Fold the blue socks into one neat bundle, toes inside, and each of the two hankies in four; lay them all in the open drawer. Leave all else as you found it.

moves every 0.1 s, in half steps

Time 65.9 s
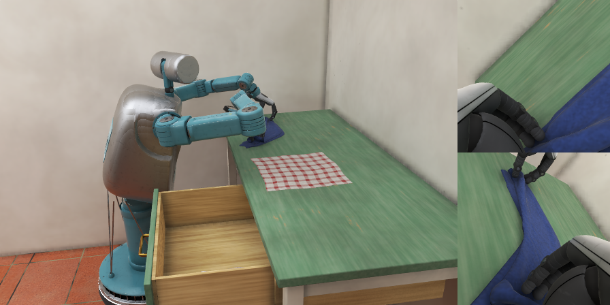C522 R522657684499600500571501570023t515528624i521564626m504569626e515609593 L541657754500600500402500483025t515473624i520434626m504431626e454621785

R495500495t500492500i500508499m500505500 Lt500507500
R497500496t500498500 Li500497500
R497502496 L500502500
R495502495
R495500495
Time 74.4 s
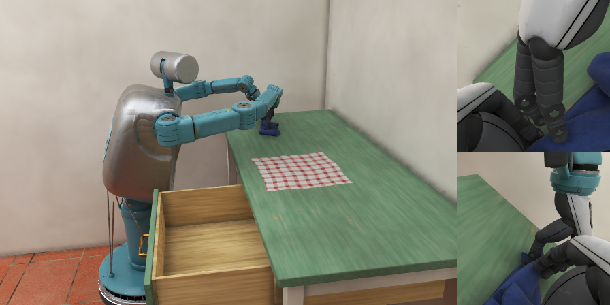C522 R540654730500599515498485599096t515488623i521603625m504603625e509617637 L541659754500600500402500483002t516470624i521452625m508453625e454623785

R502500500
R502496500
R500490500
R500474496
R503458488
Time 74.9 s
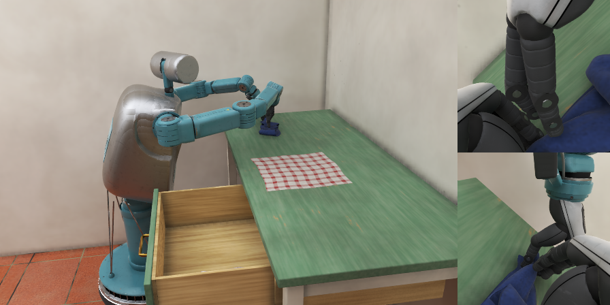C522 R540650729500599515498485599096t515490624i521603625m504603625e509615637 L541659754500600500402500483002t516470624i521452625m508453625e454623785

R507448475498502500500
R509450457496506500500
R514460435496514502500
R516470419494518501500
R515478425494516501500e515476425
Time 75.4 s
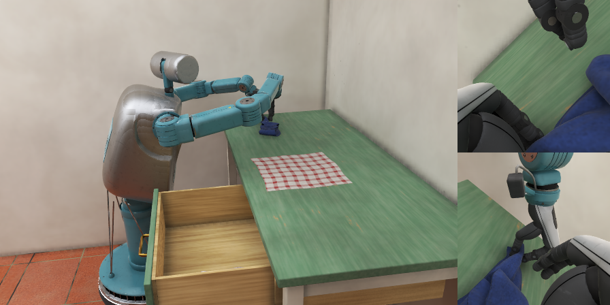C522 R543639714501599511508489599096t515490624i521603625m504603625e513608623 L541659754500600500402500483002t516470624i521452625m508453625e454623785

R511486443496512502500e507480442
R506494470
hold
hold
hold
R502500500
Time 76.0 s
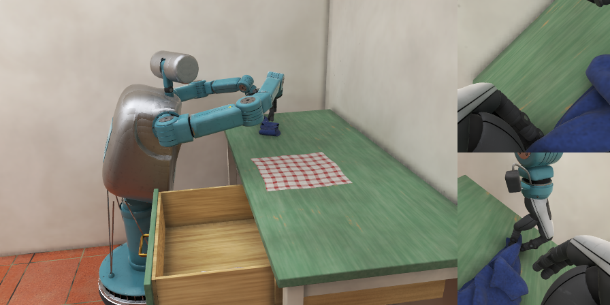C522 R544637708501599510512490599096t515490624i521603625m504603625e514606615 L541659754500600500402500483002t516470624i521452625m508453625e454622785

hold
R501500488498502500500 L500506498
R500498468498506500500 L501494490
R501494442498510500500 L504476482500502500500
R499490421496512502500 L505456474
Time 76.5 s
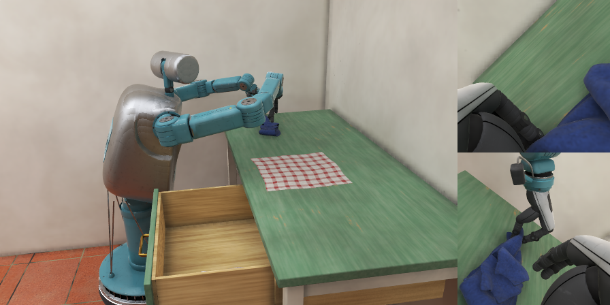C522 R544636699502600509517491598096t515490624i521603625m504603625e515605608 L542656752500600500401500483002t516470624i521452625m508453625e455622784

R499490411494512501500e495484421 L504448466500502500500
R499492409494514501500e490484418 L505452456500504500500
R499492407494514503500e486492418 L508458447500504500500
R497492407496514503500e483492423 L509462439500504500500
R499492411496512503500 L511470427500504500500
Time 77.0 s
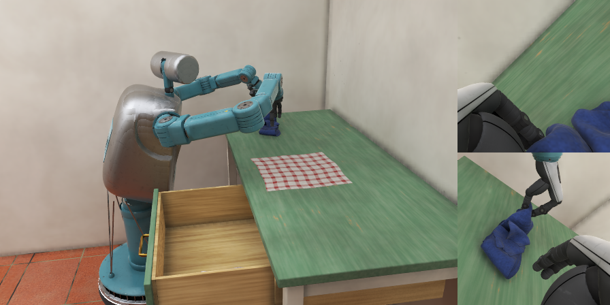C522 R543634675501600504530496595096t515490624i521603625m504603625e512602586 L544644738500600500401500487002t516470624i521452625m508453625e463616779

R498492415494512501500 L510478417500506500500
R499492425494510501500 L509496412500506500500
R499494439496508502500 L509512412500506500500e540496454
R501496460498506502500 L508530420500506500500e533504460
R501498478498504502500 L508544434e524516471
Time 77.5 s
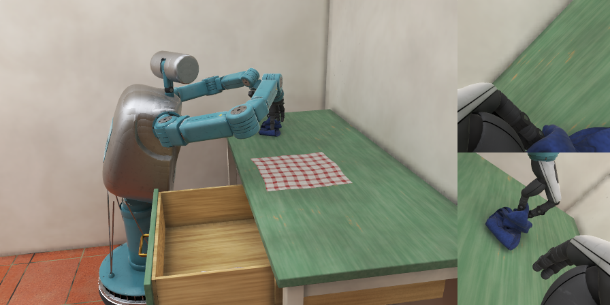C522 R543632658500600500537499593096t515490624i521603625m504603625e507602572 L546646716500600500400500492002t517470624i521452625m508453625e473614767

L503546456498502500500
R500502498 L503532476498502500500
R500500500 L501514488t501473490i498515492m497508495
Lt500490497i500497500m497493500
Lt499511500i500475502m499473502
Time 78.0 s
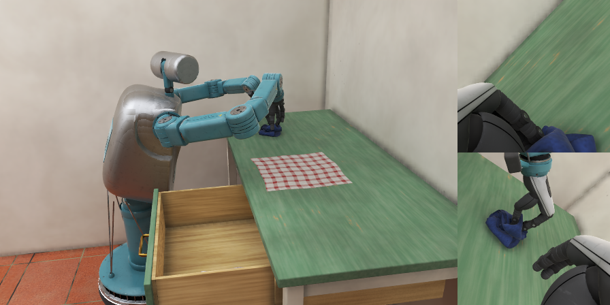C522 R543632658500600500537500593096t515490624i521603625m504603625e506602572 L546652711500600500400500493004t516468624i521448626m504449625e475618764

Lt499519501i500472501m500472501
Lt499523501i499475499m500477499
Lt499519499i500485498m499486498
Lt500513498i500493499m499493499
hold
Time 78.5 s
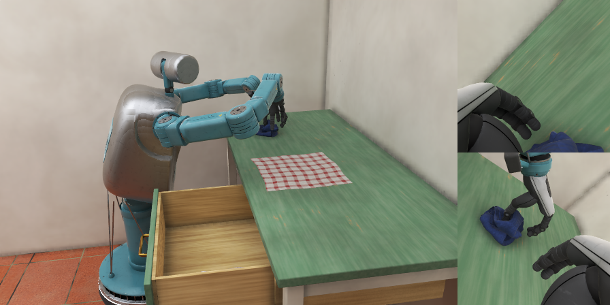C522 R543632658500600500537500593096t515490624i521603625m504603625e506602572 L546652711500600500400500493059t515493623i521419625m504419625e475618764

hold
Lt500501500
Lt500499501
Lt500497501
Lt500496501
Lt500496501
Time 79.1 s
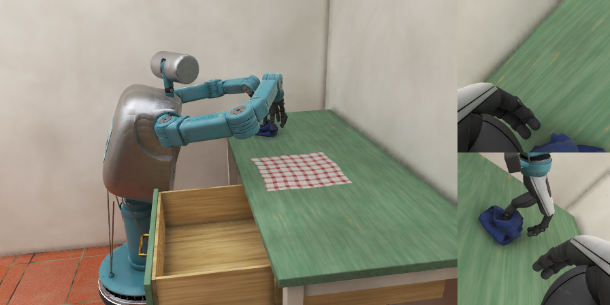C522 R543632658500600500537500593096t515490624i521603625m504603625e506602572 L546652711500600500400500493059t515492624i521418625m504419625e475618764

Lt500496501
Lt500496500
hold
L500500498t500497500
hold
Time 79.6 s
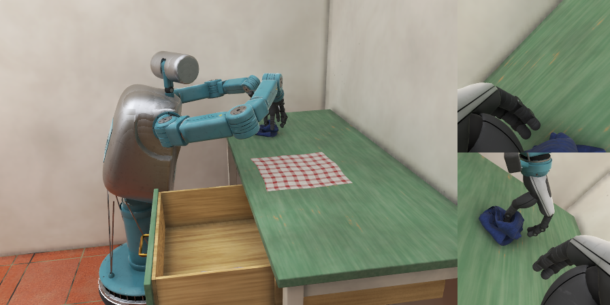C522 R543632658500600500537500593096t515490624i521603625m504603625e506602572 L546652711500600500400500493054t515487624i521418625m504419625e475618764

hold
L500498498
hold
hold
L502500498
Lt499500500
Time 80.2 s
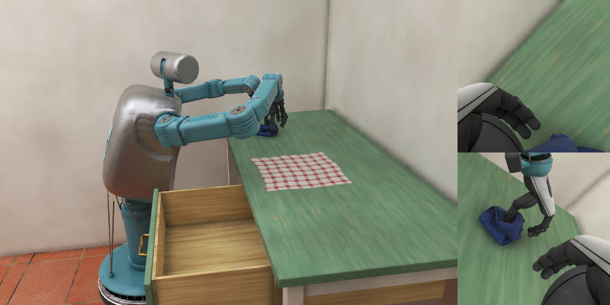C522 R543632658500600500537500593096t515490624i521603625m504603625e506602572 L546652711500600500400500493053t515487625i521418625m504419625e476618764

L500500498t499501500
L500498498
Lt500501500
L500500498
L500500498
Lt501501500
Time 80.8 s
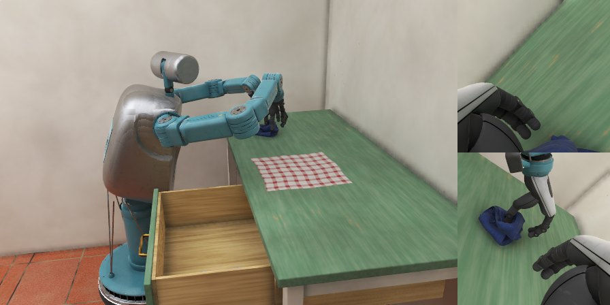C522 R543632658500600500537500593096t515490624i521603625m504603625e506602572 L547651710500600500400500493054t514487624i521418625m504419625e476617763

L500500498
L501498494
L502498486
L505494478
L506488468
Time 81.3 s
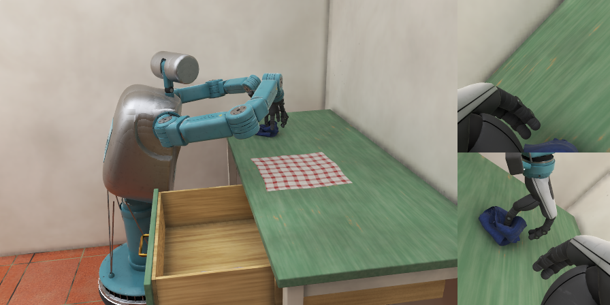C522 R543632658500600500537500593096t515490624i521603625m504603625e506602572 L547651707500600500400500493055t515488624i521418625m504419625e477617761

L506472468
L503452478
L498440498
L492438517
L481450542e481470528
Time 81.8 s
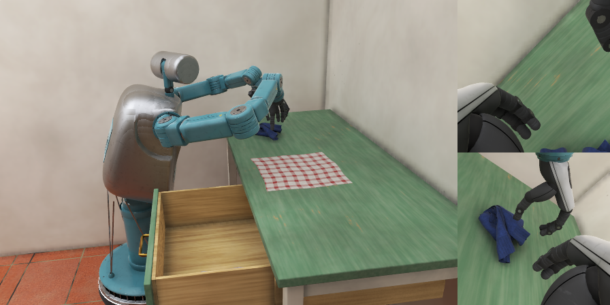C522 R543632658500600500537500593096t515490624i521603625m504603625e506602572 L547639704500600500400500493055t515488624i521418625m504419625e479611758

L468464569
L465478576
L470488567
L481494542
L492498519
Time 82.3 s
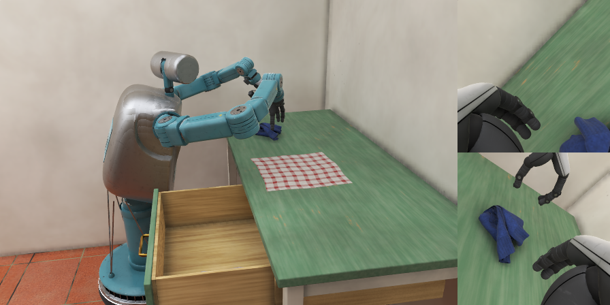C522 R543632658500600500537500593096t515490624i521603625m504603625e506602572 L540633720500600499400500493055t515488624i521418625m504419625e470609770

L500500504502500500500
hold
hold
hold
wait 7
L500502500t500499500i500501500
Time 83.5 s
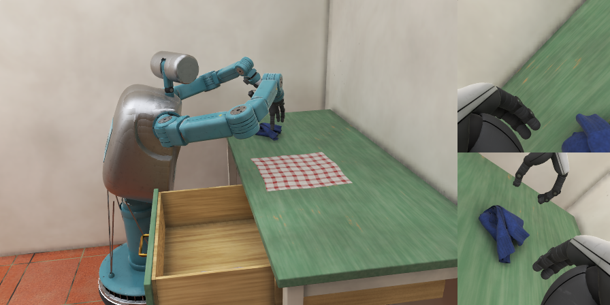C522 R543632658500600500537500593096t515490624i521603625m504603625e506602572 L539633721500600500400500493055t515488624i521418625m504419625e470609771

L508508497500506500500t500494500i500506500m500506500
L515518494500512500500t500488500i500512500m500512500
L521524492500516500500t500488500i500512500m500512500
L521526490500516500500t500490500i500507500m500507500
L521526490500516500500t500494499i500504500
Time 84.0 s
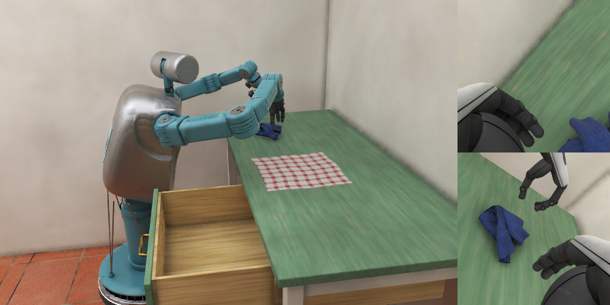C522 R543632658500600500537500593096t515490624i521603625m504603625e506602572 L544638719500600500400500505029t515475625i521431625m504431625e471612770

L519530490500516500500t500500499m500502500
L517540492500514500500t500498500m500501500
L513548493500512500500t501488497i500508498m500504499
L506552497500510500500t500500501i500501500m500502500e497522506
L501548494498506500500t500503500m501500500
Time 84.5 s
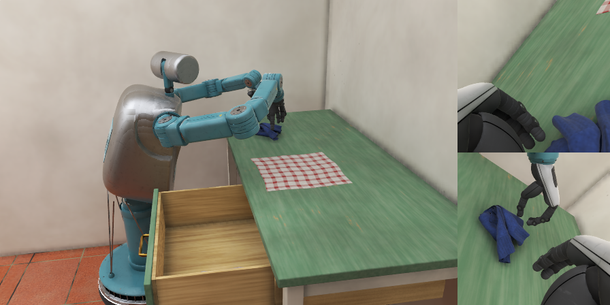C522 R543632658500600500537500593096t515490624i521603625m504603625e506602572 L547649717500600500401500516020t516469624i521436625m504434625e472618769

L496532481t499507501i500496501
L490514465500502500500m500498500
L487504456i500498500
L485502456
L483502456
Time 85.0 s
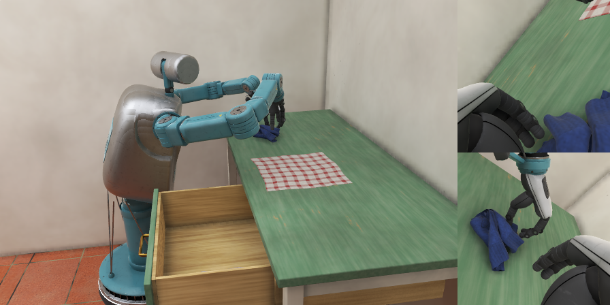C522 R543632658500600500537500593096t515490624i521603625m504603625e506602572 L544653707500600500401500517027t515474624i521432625m504432625e474620766

L483502460
L481502459t500501501
L479504459
L477504459t501501501
L478500461
